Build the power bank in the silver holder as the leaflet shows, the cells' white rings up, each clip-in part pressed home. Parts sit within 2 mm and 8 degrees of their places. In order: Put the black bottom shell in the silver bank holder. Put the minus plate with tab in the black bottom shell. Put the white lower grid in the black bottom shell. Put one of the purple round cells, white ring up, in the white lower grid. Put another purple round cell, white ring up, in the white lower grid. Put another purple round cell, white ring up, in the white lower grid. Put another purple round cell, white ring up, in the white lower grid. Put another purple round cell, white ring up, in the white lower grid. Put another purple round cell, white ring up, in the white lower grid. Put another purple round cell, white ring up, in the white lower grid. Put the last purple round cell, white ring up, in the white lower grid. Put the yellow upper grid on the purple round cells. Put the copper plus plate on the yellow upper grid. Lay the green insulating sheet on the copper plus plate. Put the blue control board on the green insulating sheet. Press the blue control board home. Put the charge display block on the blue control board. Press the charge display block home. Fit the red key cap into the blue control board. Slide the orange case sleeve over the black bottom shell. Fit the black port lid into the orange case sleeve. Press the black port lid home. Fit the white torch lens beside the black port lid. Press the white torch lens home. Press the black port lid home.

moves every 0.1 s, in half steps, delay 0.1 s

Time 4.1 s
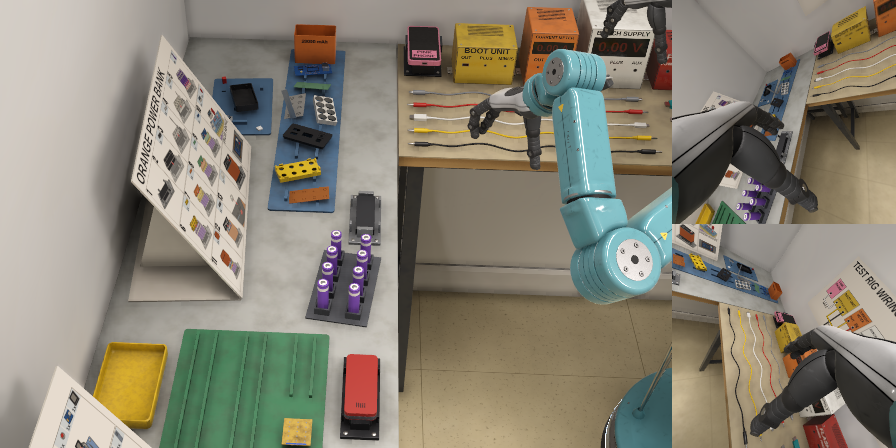C542 R634723618500600500433501575096t515488623i521606624m504606625e697680656 L571735558500600500567500425096t515512623i521394624m504394625e597727480

hold
R500496500 L500494500
R502484498e504486497 L502482498e500490502
R502466498e507470493 L502468498e500476502
R502454498e511458490 L502456498e502460500
R502448500e513454490 L502448500500500500500e502448498
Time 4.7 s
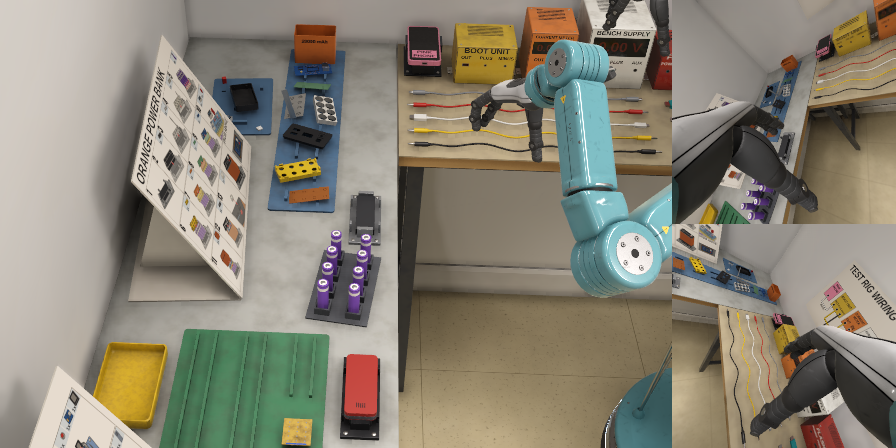C542 R635718618500600500433500575096t515488623i521606624m504606625e698676655 L572730558500600500567500425096t515512623i521394624m504394625e597724480

R500446500e513452490 L500444500e502444498
R500450500500500502500e511454490 L500450500e503444495
R500452500e509456491 L500454500e505446493
R500454500e509456491 L500454500e505446493
R500458500e509458491 L500456502e503448495
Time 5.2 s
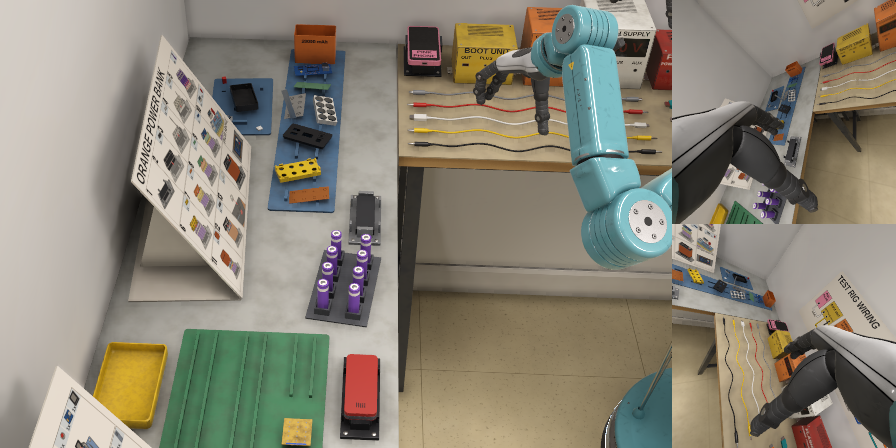C542 R635703618500600500433500575096t515488623i521606624m504606625e701661652 L572715558500600500567500425096t515512623i521394624m504394625e598706479

R500462502e507464493 L498462502e503454495
R498464502e505466493 L498466500e503458495
R498466500e505466493 L498466500e503460495
R498470500500500498500e503468495 L500468500e504462497
R498480502e502472498 L498478502e504472497
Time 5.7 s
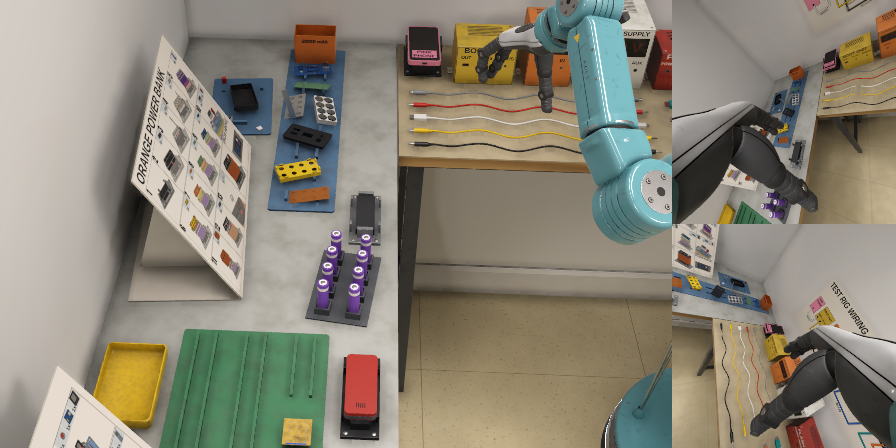C542 R634694618500600500433500575096t515488623i521606624m504606625e703654651 L572706558500600500567500425096t515512623i521394624m504394625e598696478

Le502488500
hold
hold
hold
hold
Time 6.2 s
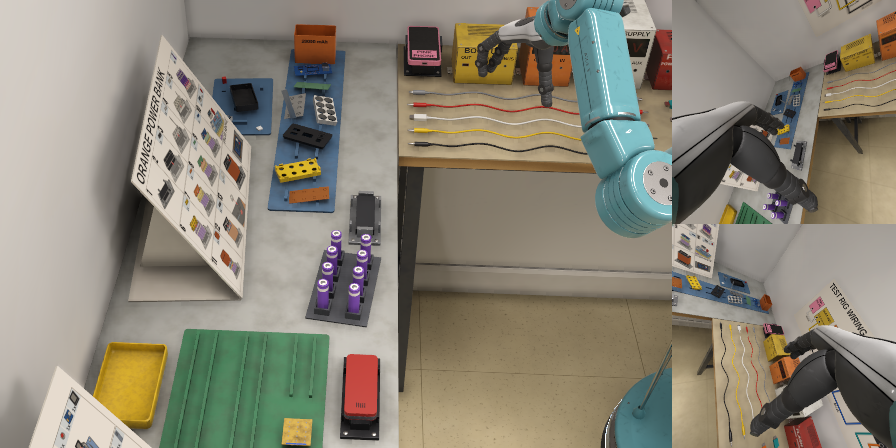C542 R634693618501600500434501575096t515488623i521606624m504606625e703650651 L571705558500600500567500425096t515512623i521394624m504394625e599693478

B501500501
B505503509
B512508522
B520514537
B527519549
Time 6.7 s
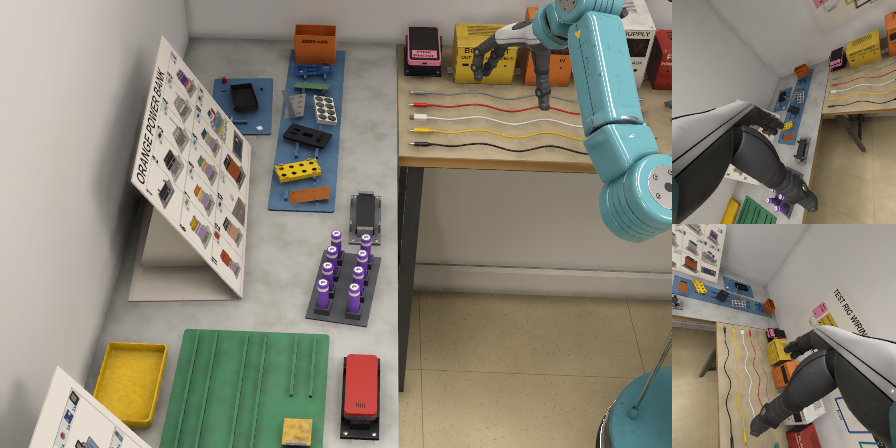C542 R625693615500600500429500570096t515488623i521606624m504606625e691650651 L566704551499600500571500430096t515512623i521394624m504394625e598693472

B532523559
B535526566
B537528571
B538528572
B536526569
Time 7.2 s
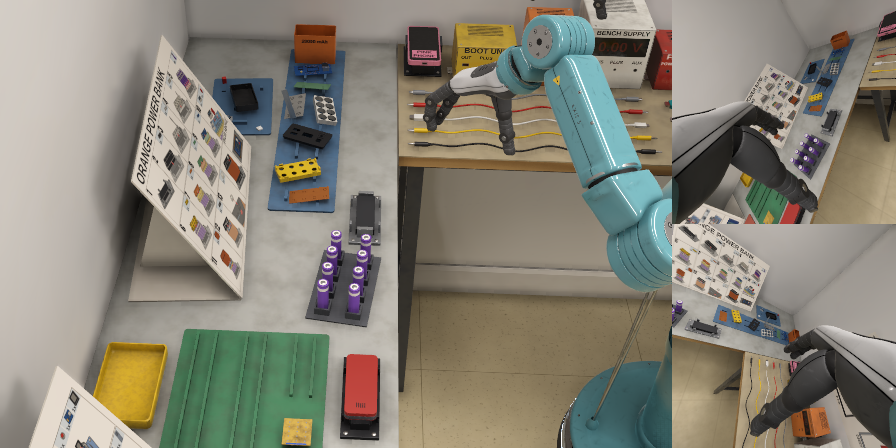C542 R588693594501600500414501550096t515488623i521606624m504606625e644650646 L547705517500600500587500450096t515512623i521394624m504394625e598693449

B533524562
B529521554
B523516543
B516511529
B508505515
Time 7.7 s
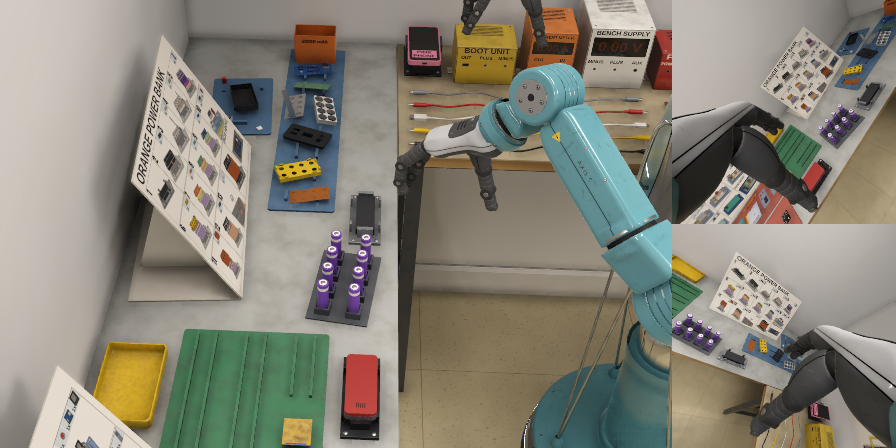C542 R565693572501600500406501533096t515488623i521606624m504606625e610650634 L539705489500600500594500467096t515512623i521394624m504394625e602693433

B504501508
B509499515
B520499529
B531499544
B539500556
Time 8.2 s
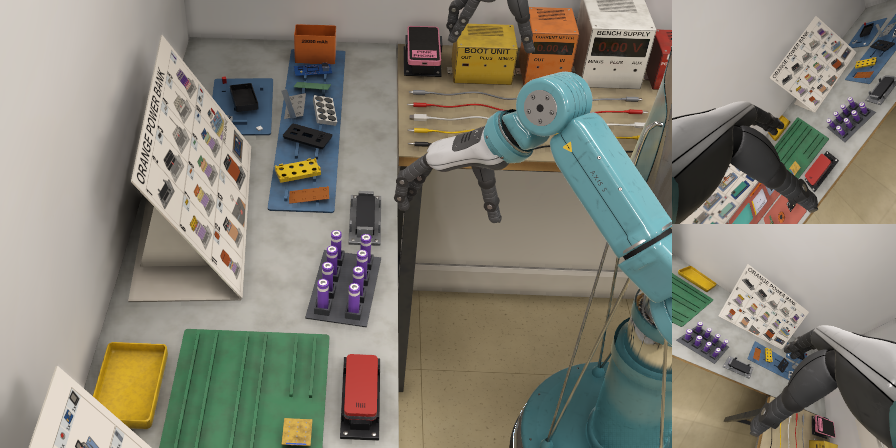C542 R556693566500600500403500525096t515488623i521606624m504606625e595650632 L538705481500600500597500476096t515512623i521394624m504394625e605693430

B545500564
B548500569
B549500571
B548501570
B544501565
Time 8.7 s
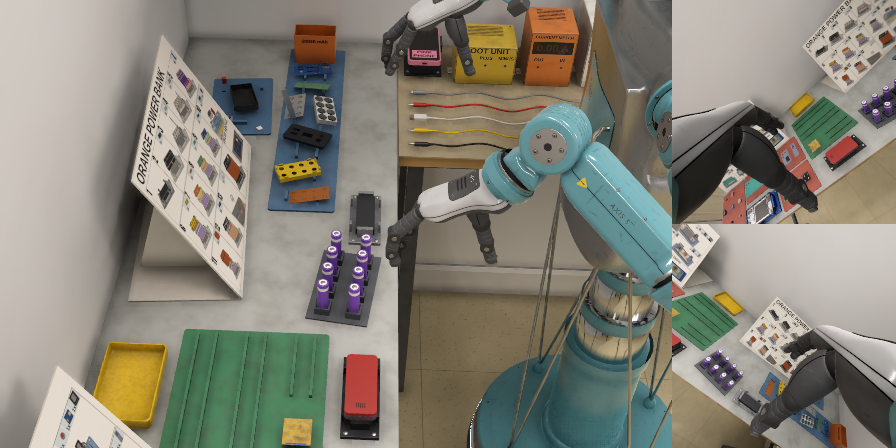C542 R531693544501600500400501499096t515488623i521606624m504606625e552650617 L535705457500600500600500501096t515512623i521394624m504394625e614693425

B538500556
B530499545
B521499532
B511500517
hold
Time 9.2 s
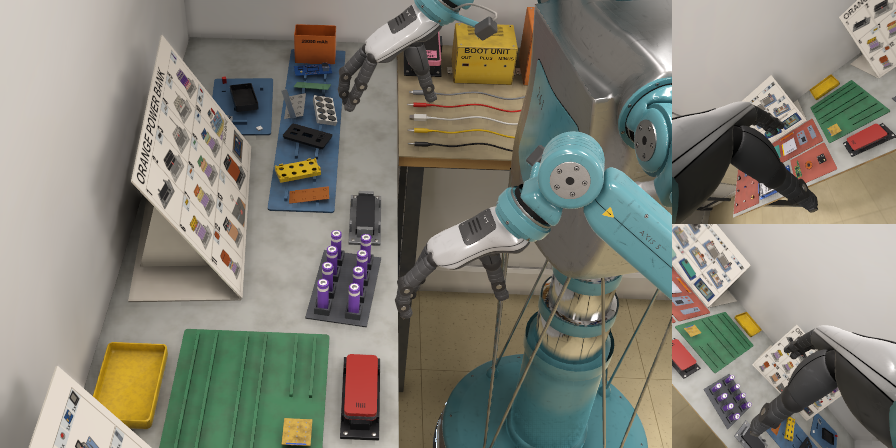C542 R520693528501600501401501484096t515488623i521606624m504606625e530650604 L537705443500600500599500517096t515512623i521394624m504394625e620693424

hold
hold
hold
hold
hold
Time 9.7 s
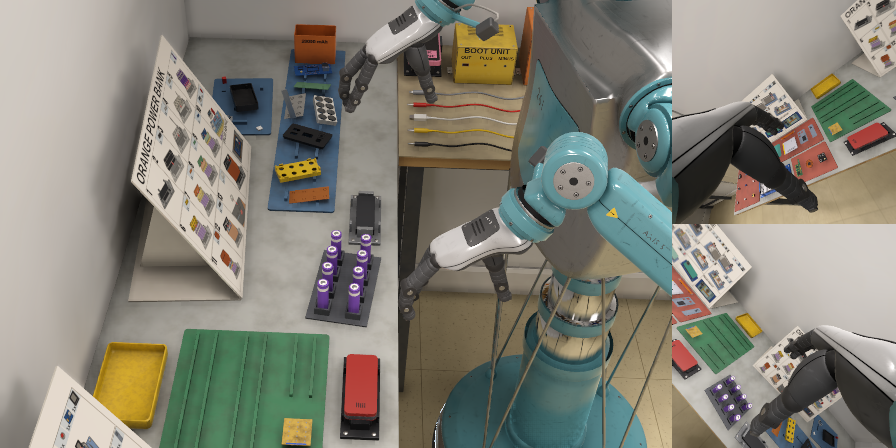C542 R521693528500600500401501484096t515488623i521606624m504606625e530650604 L538705443500600500599500517096t515512623i521394624m504394625e620693424

hold
hold
R502502500497500496500
R506508497492502489500
R512516496485504480500e490512516
R519522493477508469500e488516524
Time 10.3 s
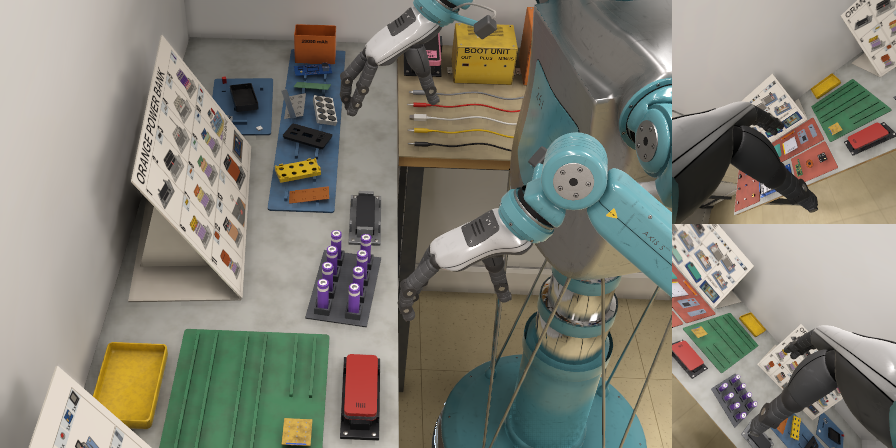C542 R522694528508600495401507485096t515488623i521606624m504606625e529652606 L538705443500600500599500517096t515512623i521394624m504394625e620693424

R529524491471514456500e483526533
R537520488465518445500e480534540
R543512487457524434500e477544550
R547500487453532420500e477552562
R545484489451540408500e480560566
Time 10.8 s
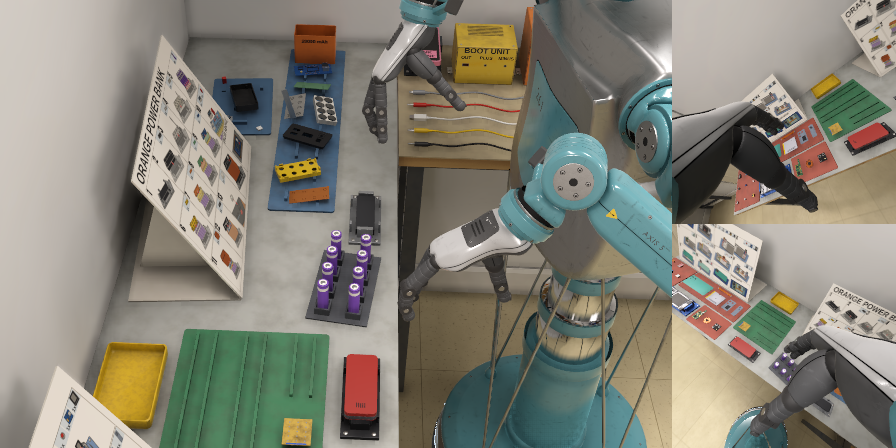C542 R533698524547580462412548492096t515488623i521606624m504606625e524659614 L538705443500600500599500517096t515512623i521394624m504394625e620693424

R533464491452548396500e485566573
R516446498452556384500e492570578
R489430510454562374500e501574585
R455424523459566365500e510580590
R419428541461568354500e520582590
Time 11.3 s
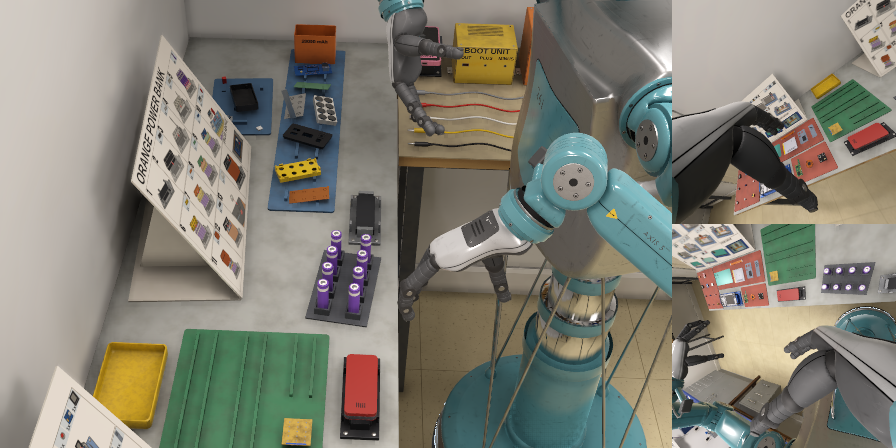C542 R535679522545483413502598481096t515488623i521606624m504606625e522680638 L538705443500600500599500517096t515512623i521394624m504394625e620693424

R386444560464570348500e533576594
R359468582466570343500e545568594
R346504605463568342500e554562591
R343546625463568342500
R350586643462568344500
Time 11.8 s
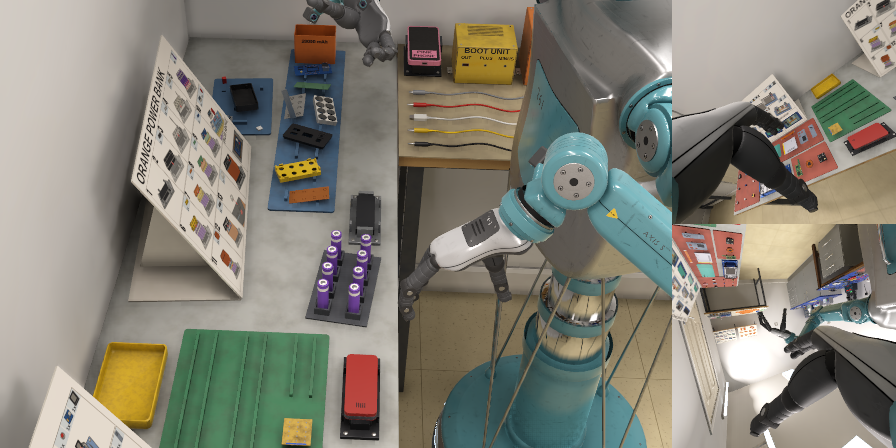C542 R494675546436469430569515430096t515488623i521606624m504606625e534696662 L538705443500600500599500517096t515512623i521394624m504394625e620693424

R374616655461570350500
R407642660462570358500
R444656662463572368500
R480658659465574380500
R511652652471574391500
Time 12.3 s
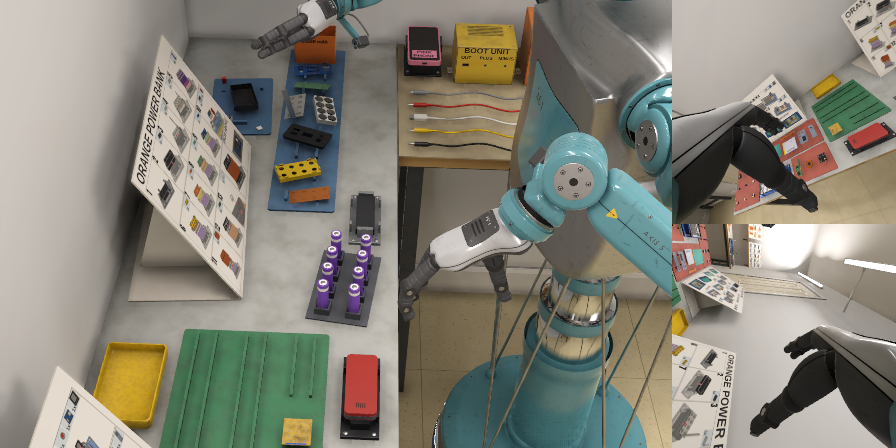C542 R472715590422559480478444420096t515488623i521606624m504606625e554701680 L538705443500600500599500517096t515512623i521394624m504394625e620693424

R538640642477572402500
R556622627481570416500
R567602609487564427500
R571582592493556438500
R568562576496548450500
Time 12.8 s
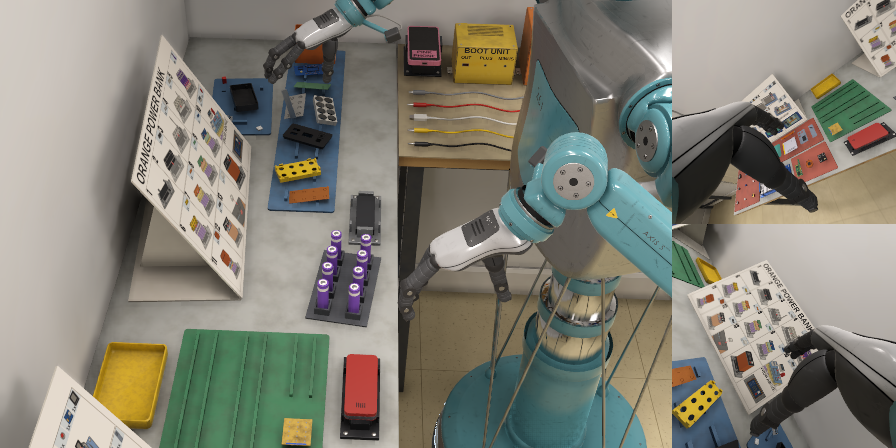C542 R489747623477597498409478465096t515488623i521606624m504606625e568695688 L538705443500600500599500517096t515512623i521394624m504394625e620693424

R559546558498538460500
R545530542500528472500
R528518526501518482500
R514508512501508492500
hold
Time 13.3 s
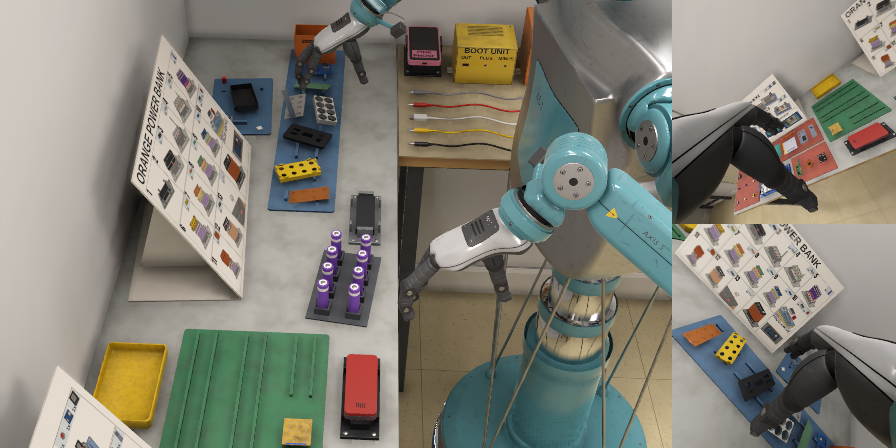C542 R500755633500600500401500487096t515488623i521606624m504606625e573691690 L538705443500600500599500517096t515512623i521394624m504394625e620693424

R500500500500500500500
hold
Rm500499500
R489502508t500506501i500494501m500494500
R473504520500498500500t500511501i500489501m500488500
R451510536t500511501i500488501m500488500
R431518551500496500500t500513500i500488500m500488500
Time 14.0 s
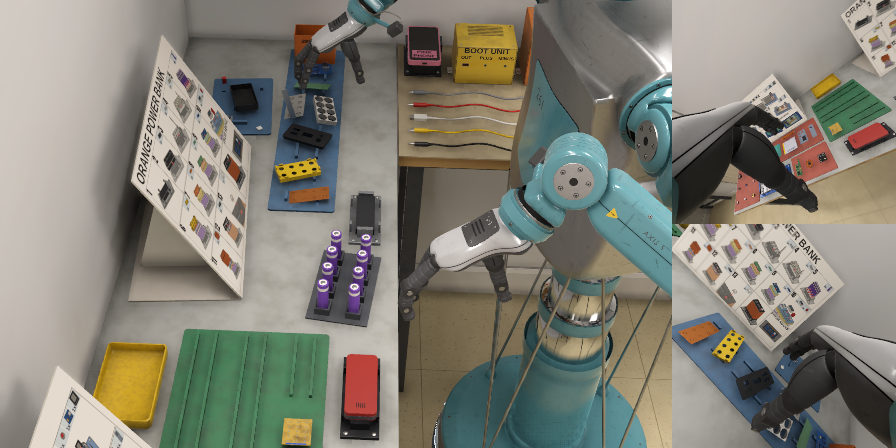C542 R497755636500600500401500486087t515496624i521597626m504598625e572692689 L538705443500600500599500517096t515512623i521394624m504394625e620693424

R420526559500496500500t500506501i500497500m500498500
R417530563500496500500t501522500i500487501m500493500
R417536563500496500500t500503500i500497500m500496500
R418542561500496502500t500512499i500492500m500495500
R420548559502496502500t501526494i499481497m500487498
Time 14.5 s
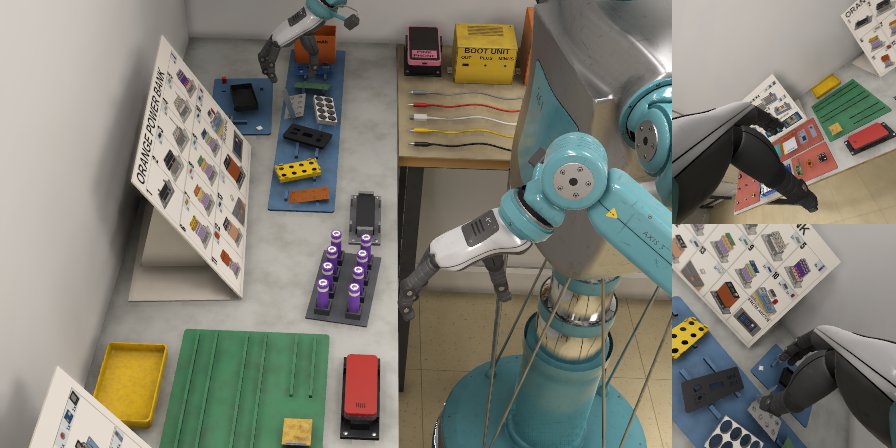C542 R475763652501600499401501483059t516512625i521584626m504588625e562700685 L538705443500600500599500517096t515512623i521394624m504394625e620693424

R420552559502496502500t500495500i500502500m500499500
R424554556500496502500i500507500
R429554553500496502500
R446546543
R462534528502498502500
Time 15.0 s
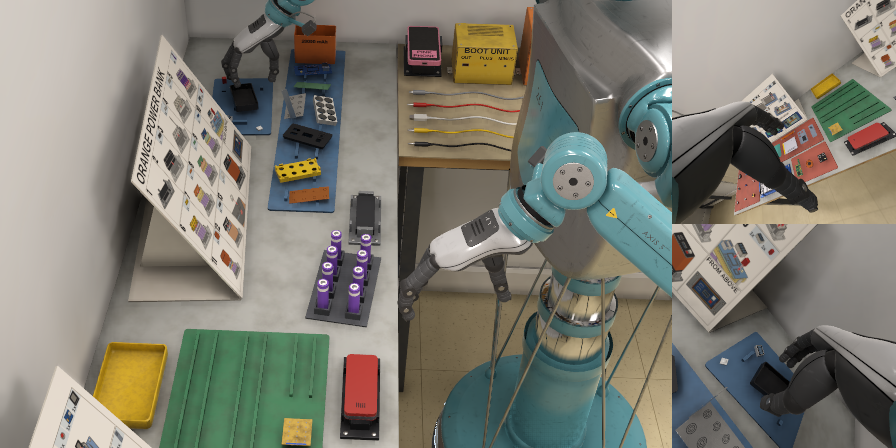C542 R456777666501600499402500479062t515509625i521586626m504586625e547712671 L538705443500600500599500517096t515512623i521394624m504394625e620693424

R480520515
R491508505
hold
hold
R500502500500500500500
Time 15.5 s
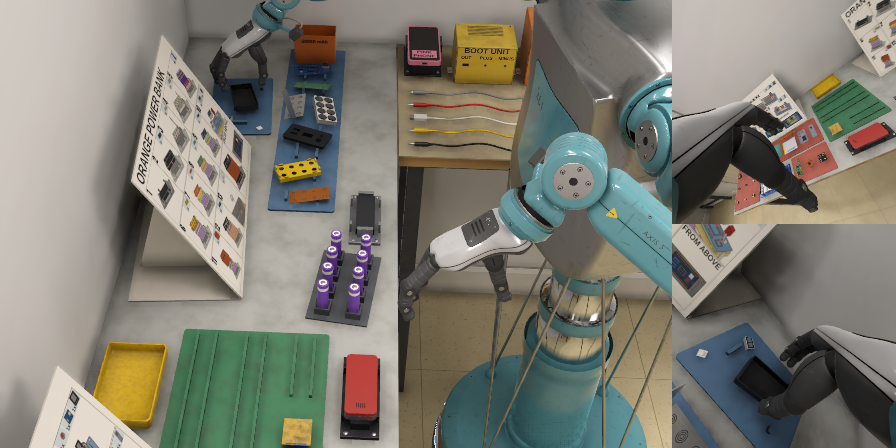C542 R452780669500600500402500479064t516507625i521586626m504586625e543713666 L538705443500600500599500517096t515512623i521394624m504394625e620693424

R500508502496500501500
R499514504490498502500
R499524504490498502500
R498532502494498501500
R498530500
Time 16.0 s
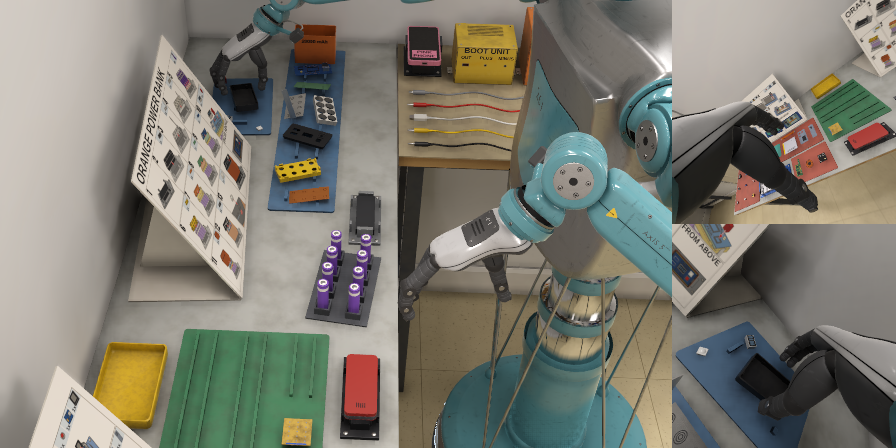C542 R452785670499600494403498477064t516507625i521586626m504586625e540716661 L538705443500600500599500517096t515512623i521394624m504394625e620693424

R498520500t500501500i500498500m500497500
R500512500t500504500i500496500m500495500
Rm500495500
Ri500496500m500495500
Rt499503500i500495500m500495500
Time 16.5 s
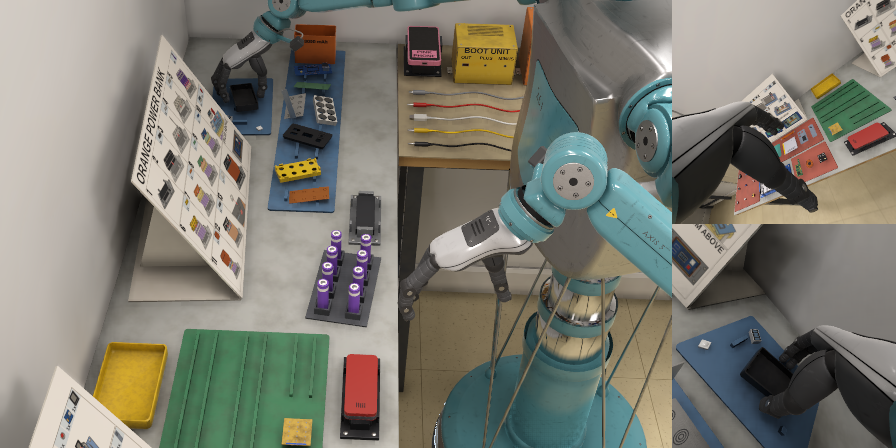C542 R452788670499600494403498477056t516510625i521582626m504581625e538717658 L538705443500600500599500517096t515512623i521394624m504394625e620693424

Rt499503500m500495500
Rt500503500i500495500m500495500
Rt500504500i500495500m500495500
Rt500504500i500494500m500495500
Rt500499500i500494500m500499500
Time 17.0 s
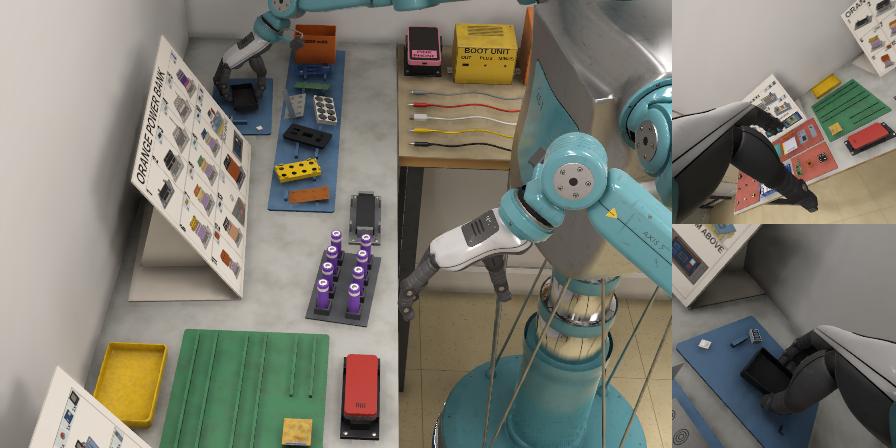C542 R452788670499600494403498477046t515514625i521575626m504574626e538717658 L538705443500600500599500517096t515512623i521394624m504394625e620693424

R500498500t500501500i500499500
R500486500t501516497i500491498m500495498
R502472500t502532493i500483495m500490497
R508458489500502500500t504541487i499475492m500486495
R518452473t503539488
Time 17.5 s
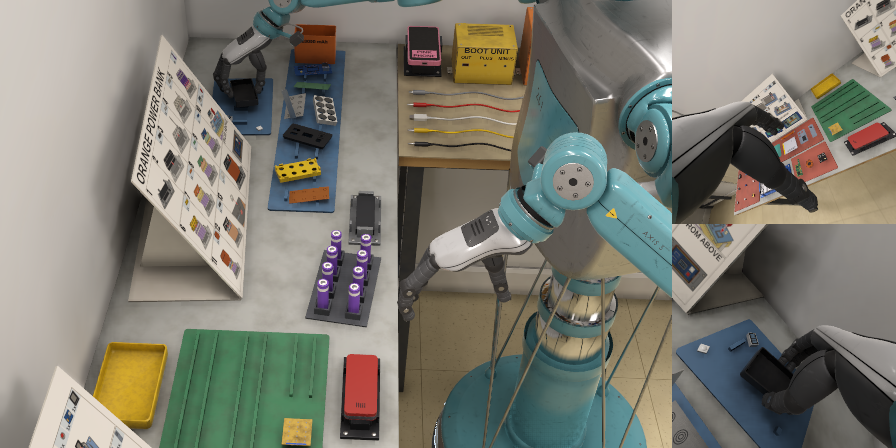C542 R452783669499600495403498478042t515516624i521573625m504573625e542716664 L538705443500600500599500517096t515512623i521394624m504394625e620693424

R530444457500504500500t504540487i499474491m500485495
R540432441500506500500i500474492m501485496
R549434426500506498500
R558452414500506498500
R561474408500506500500
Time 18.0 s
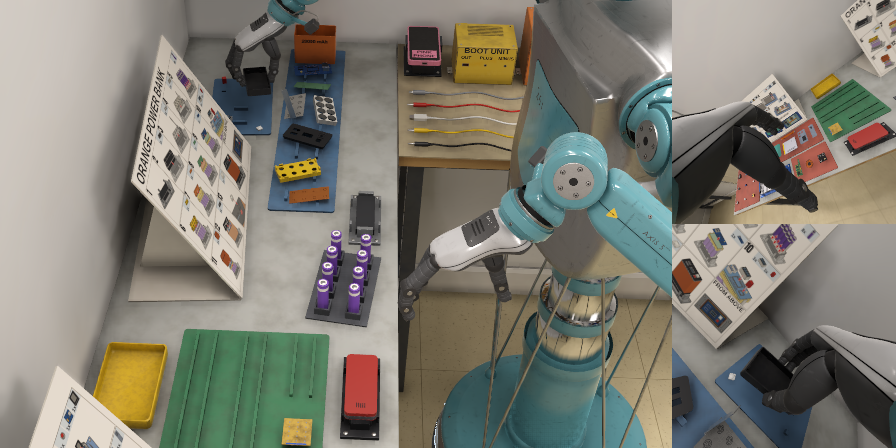C542 R463768653499600496402498482041t515516624i521573625m504573625e555706679 L538705443500600500599500517096t515512623i521394624m504394625e620693424

R562490403500508500500
R562502403500508498500
R562512403500508498500
R562518403500508498500
R562520403500508500500
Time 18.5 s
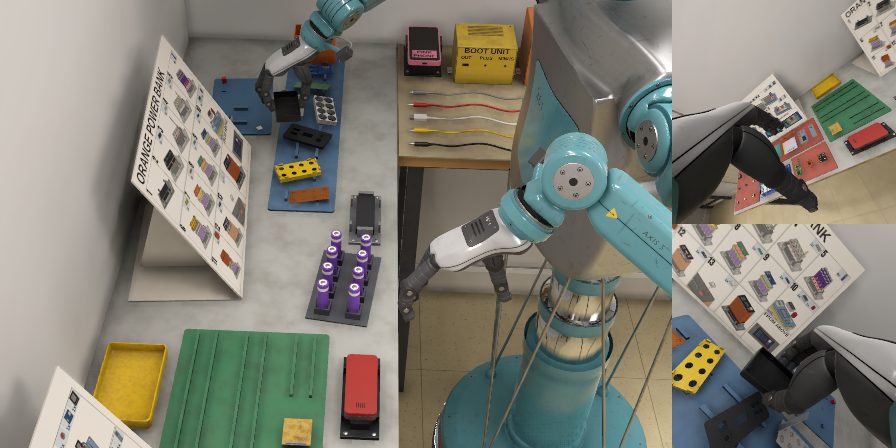C542 R480769628499600497401499490041t515516624i521573625m505573625e558708680 L538705443500600500599500517096t515512623i521394624m504394625e620693424

R562522405502508500500
R562522405502508498500e477540469
R562520405500506498500e474544460
R560520406500506500500e472552450
R562522405502508498500e472560439
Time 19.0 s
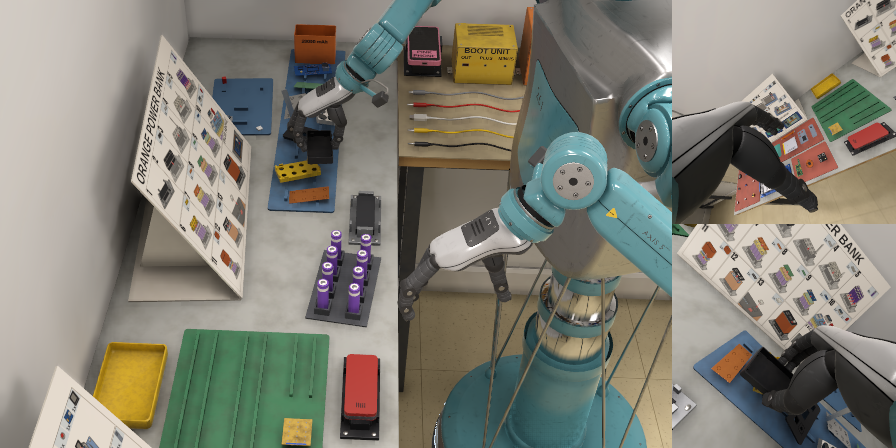C542 R497774603499600498400499496041t515516624i521573625m505573625e553720671 L538705443500600500599500517096t515512623i521394624m504394625e620693424

R562520405502508498500e473562429
R561520408502508500500e476562423
R559520412502506500500e481558418
R549520426502504498500e489548429
R531520451502504498500e496532450
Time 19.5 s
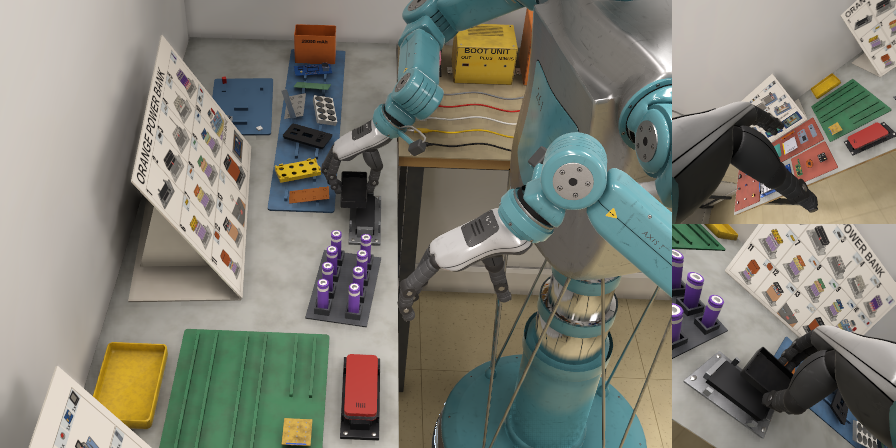C542 R511779581500600500400500502041t515516624i521573625m505573625e548733655 L538705443500600500599500517096t515512623i521394624m504394625e620693424

R516516475
R507508493500500500500
hold
hold
hold
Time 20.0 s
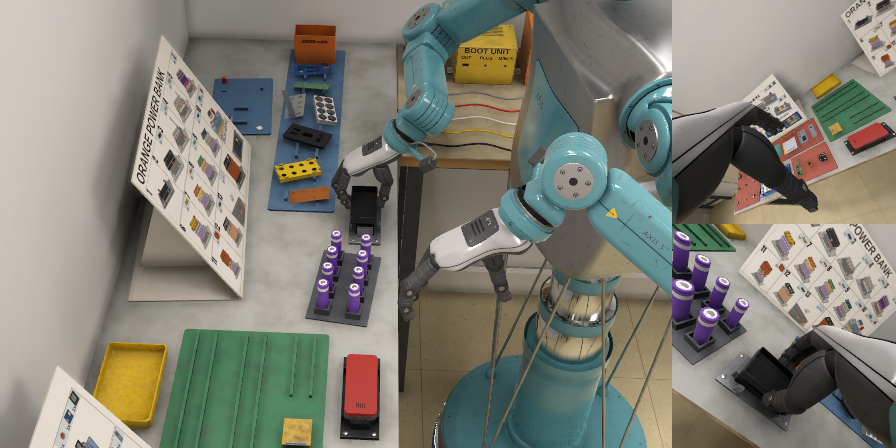C542 R514782576500600500400500504041t515516625i521573625m505573625e547738648 L538705443500600500599500517096t515512623i521394624m504394625e620693424

R502500502497500507500
R505500503496500513500
R507500505494500515500
R505500503496500513500
R502506502497500509500
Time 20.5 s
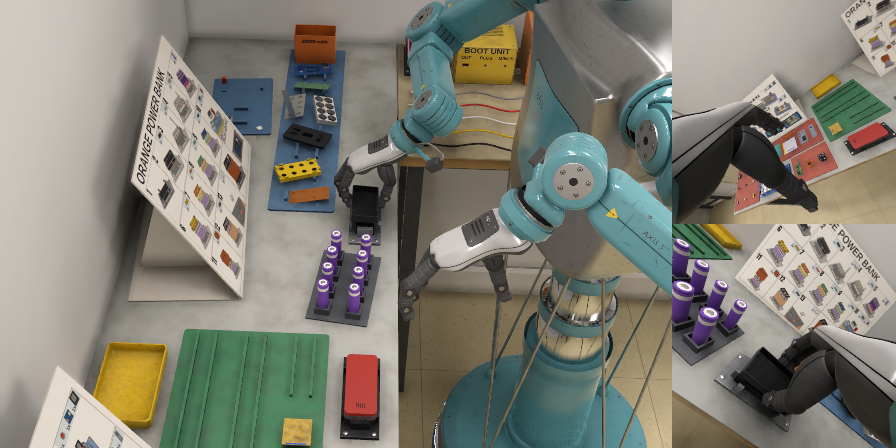C542 R515782577491600497400491504041t515516625i521573625m505573625e550739651 L538705443500600500599500517096t515512623i521394624m504394625e620693424

R500510502
R501508504
R500504502
R500504500508500499500
R502506498514500500500
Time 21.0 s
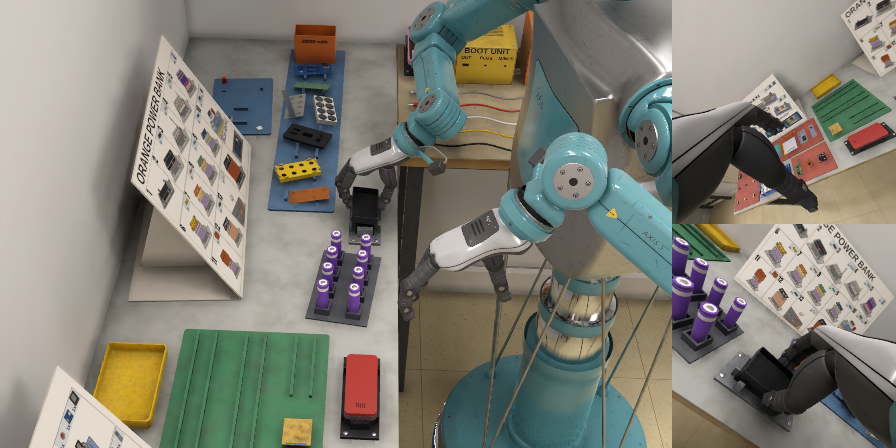C542 R515784577490599498401490504041t516516625i521573625m505573625e551739651 L538705443500600500599500517096t515512623i521394624m504394625e620693424

R502504498512500500500
R502502500504500497500
R500504500500500488500
R496506501499500478500
R494504499499500482500
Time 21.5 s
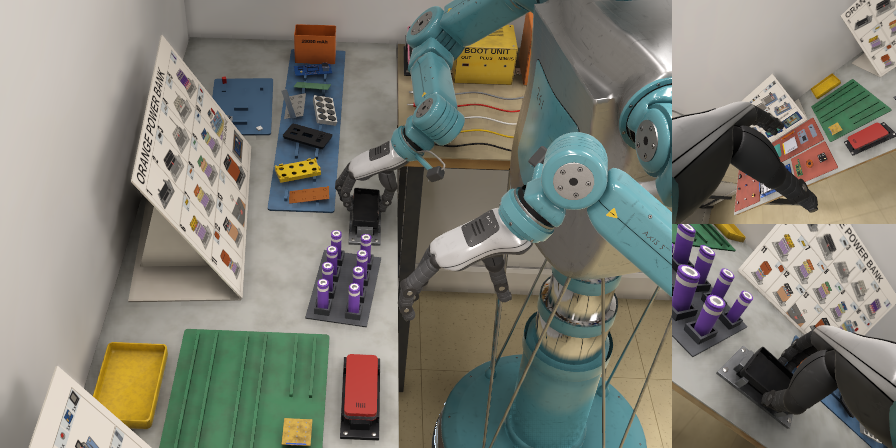C542 R515785577495600503400495503041t516516624i521573625m505573625e550740648 L538705443500600500599500517096t515512623i521394624m504394625e620693424

R496504501
hold
hold
hold
R500508500e496496501
R500514500
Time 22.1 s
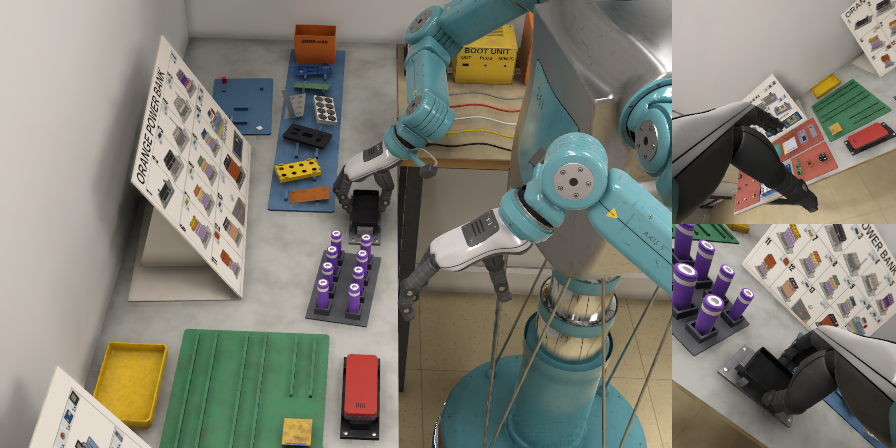C542 R515785577501600503400501503041t516516625i521572625m505573625e548739648 L538705443500600500599500517096t515512623i521394624m504394625e620693424

R500518500
R500522500
R500524500
R500526500
hold
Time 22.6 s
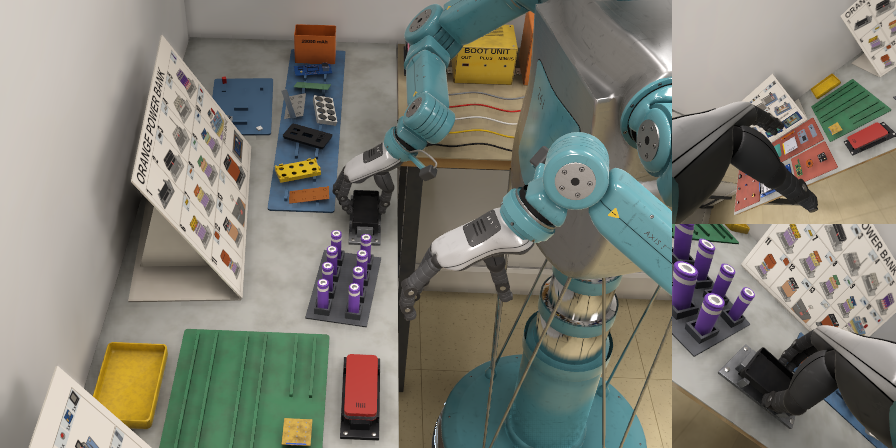C542 R515786577500600502400500504041t515515624i521571625m504571624e548739648 L538705443500600500599500517096t515512623i521394624m504394625e620693424

hold
R502516502
R502506502
R502500500
R502492500
hold
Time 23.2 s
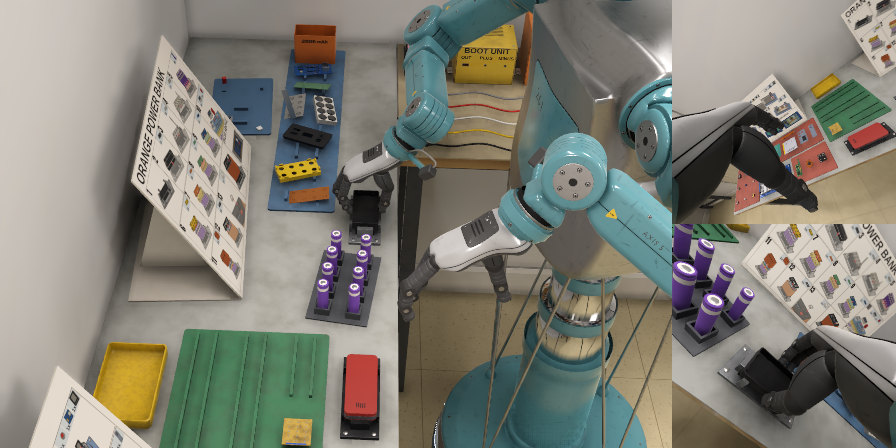C542 R515786577501600503400501503042t515515624i521572625m504572625e548739648 L538705443500600500599500517096t515512623i521394624m504394625e620693424

R500494500
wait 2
R500496500t502531492i499481494m500489496
R500498500t500511499i500493499m500496499
R500500500t500499500i500501500m500501500
Rt500499500i500501500
Rt500499500i500502500m500502500
Rt500499500i500502500m500502500
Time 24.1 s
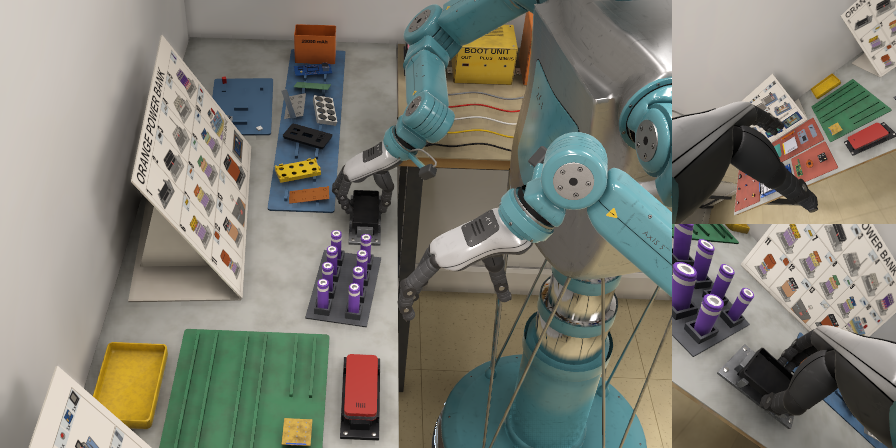C542 R515785577501600503400501503047t516512625i521574625m504574625e548739648 L538705443500600500599500517096t515512623i521394624m504394625e620693424

Rt500496500i500506500m500506500
R500498500t500493499i500510500m500510500
R500486500t500496500
R500474502t500506500i500495500m500496500
R494470511502502500500t500513500i500488500m500488500
R486472526502506498500t500513500
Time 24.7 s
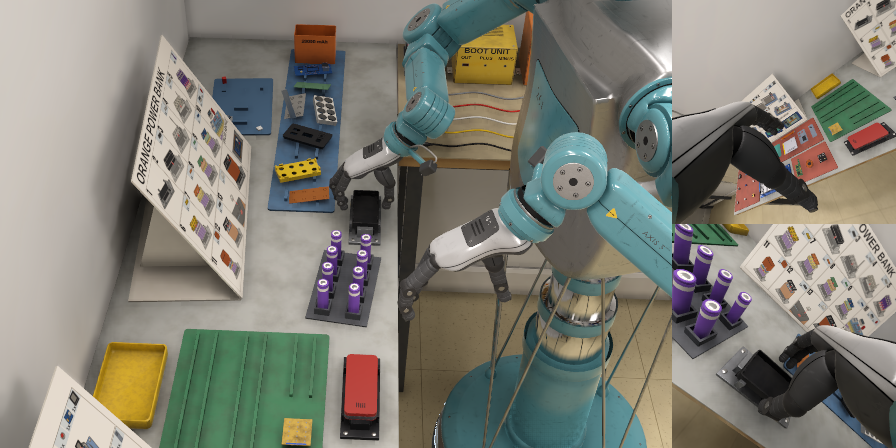C542 R515782577501600503400501503054t516510625i521579626m504580625e547737648 L538705443500600500599500517096t515512623i521394624m504394625e620693424

R472474553503514495500t500512500i500488500m500488500
R459474577503520493500t500510500i500494500m500495500e497464545
R451474589505524491500t500509500i500494500m500495500e498458551
R448472593505524491500t500504499i500495499m500497499e501458548
R448474593505524491500t501517495i499486496m500491498e505460546
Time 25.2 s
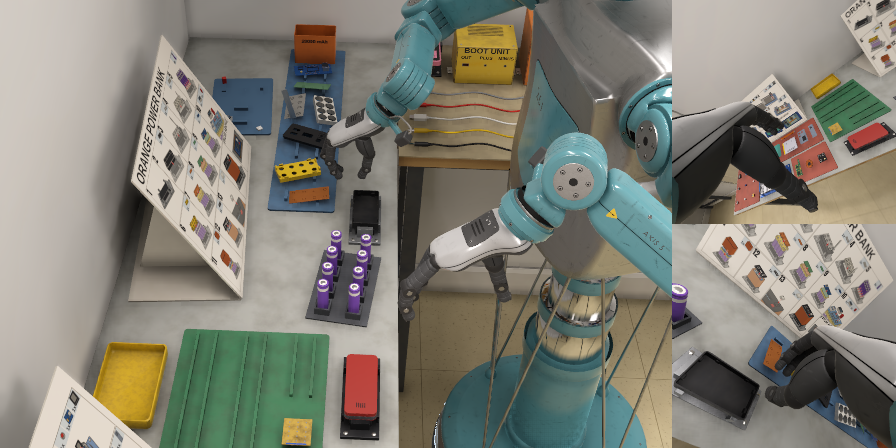C542 R505775595507600505402506519024t516527625i521565626m504567625e547729659 L538705443500600500599500517096t515512623i521394624m504394625e620693424

R450474593503524491500t499500500i500499500m500499500
R448476595503524491500t501513497i499493498m500497499
R448480597503526491500t499494502i500507502m500503501
R448484597503526491500
R448486595503524491500
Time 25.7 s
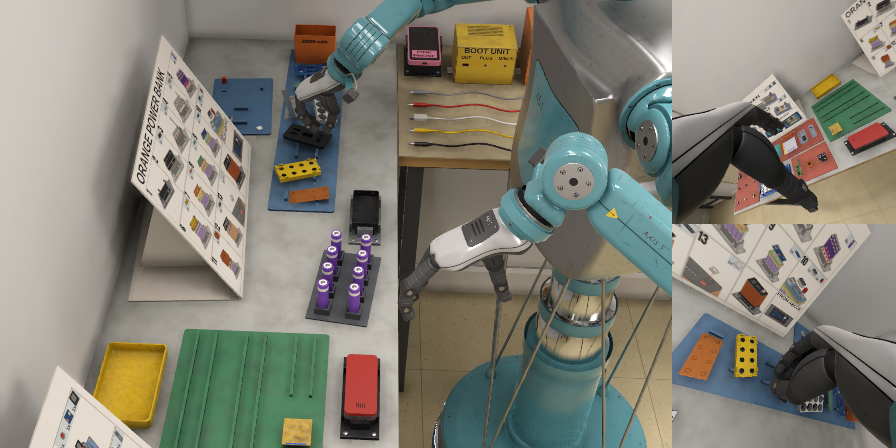C542 R493769618516599505409512539008t516537622i521558624m504562624e549721667 L538705443500600500599500517096t515512623i521394624m504394625e620693424

R448490595503524491500
R446492597501524492500e493476507
R450496593501524492500e488478502
R455500586501522492500
R466502566501516494500
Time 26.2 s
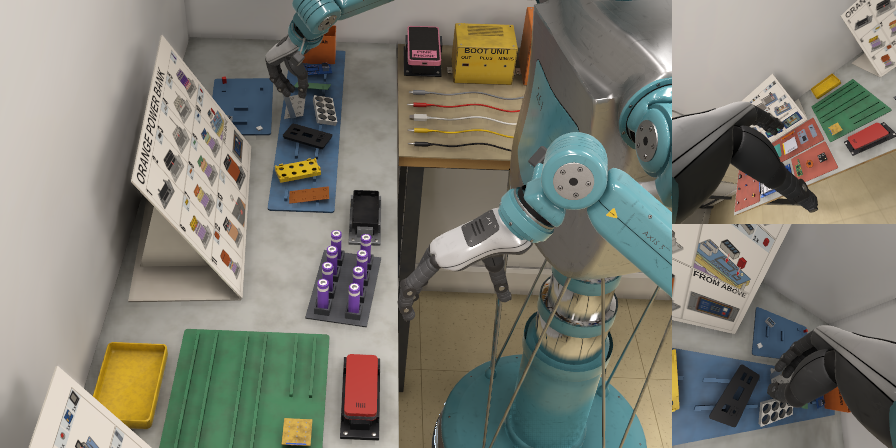C542 R480766643525597501421520558019t515530624i521564625m504564625e548715670 L538705443500600500599500517096t515512623i521394624m504394625e620693424

R476502542500510498500
R489500520500506500500
hold
hold
hold
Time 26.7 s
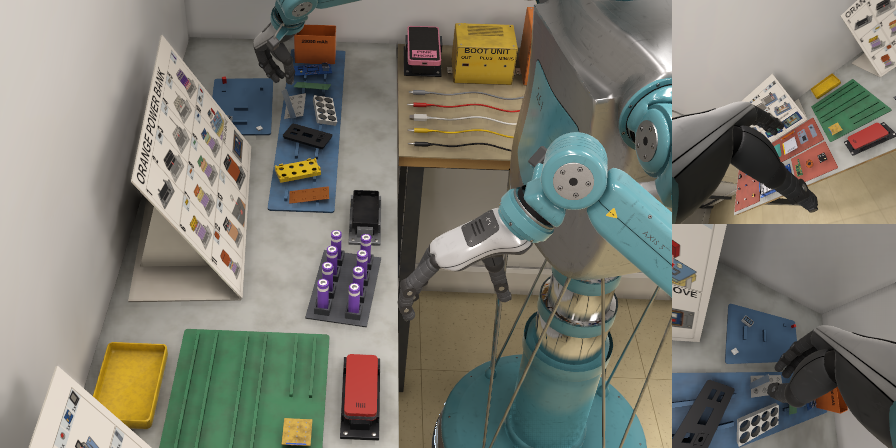C542 R474766653528596498428522565019t515530624i521564625m504564625e546714669 L538705443500600500599500517096t515512623i521394624m504394625e620693424

R502518500501498504500
R504536497501498506500
R504548497
R502548498
R500540500
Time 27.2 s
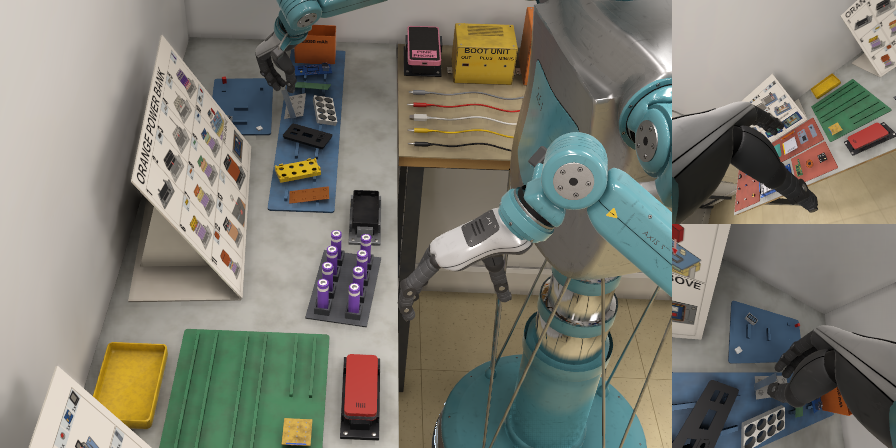C542 R475774653526597499426520565019t515530624i521564625m504564625e547717668 L538705443500600500599500517096t515512623i521394624m504394625e620693424

R500532500t500502500i500497500m500497500
R498518500t500505500i500495500m500495500
R500508500i500495500
Rt500504500i500494500m500495500
Rt500504500i500495500m500495500
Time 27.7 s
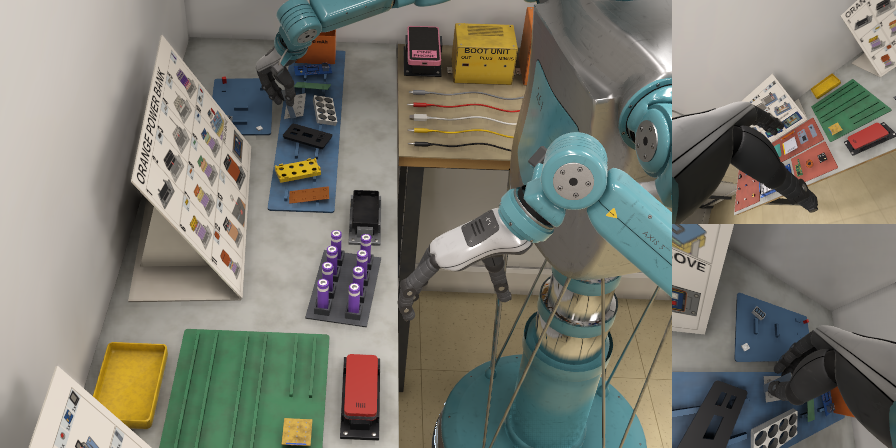C542 R475780653526597499427520565012t515533624i521560626m504560625e547719668 L538705443500600500599500517096t515512623i521394624m504394625e620693424

Ri500494500m500495500
Rt500504500i500494500m500495500
Rt500504500m500495500
Rt500504500
Rt500504500
